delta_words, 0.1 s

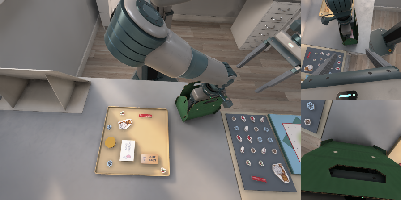R 256 620 309, 0 100 0, -96 0 -27, 99. L 420 432 362, -41 91 -11, -26 0 97, 119. Base. Camera 644, 3 87 49, 100 -4 0

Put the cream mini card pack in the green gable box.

R up 58 near 1 tipaway 0 L right 0 tipaway 0 B500500500
